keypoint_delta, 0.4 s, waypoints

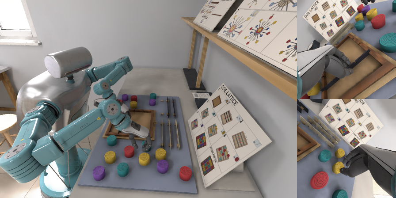R -29 516 482, 0 100 0, 100 0 -7, 16, tips 15 32 125, 21 62 125, 4 63 125. L -143 575 721, -4 100 -3, -99 -3 10, 13, tips 15 -32 124, 22 -61 125, 5 -61 125. Base. Camera 616, 1 51 86, 100 -1 0

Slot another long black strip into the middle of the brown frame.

R500500500495500500504500499t500500500i500500500m500500500 L536455519494499502503500501t500501500i500499500m500499500 B500501500
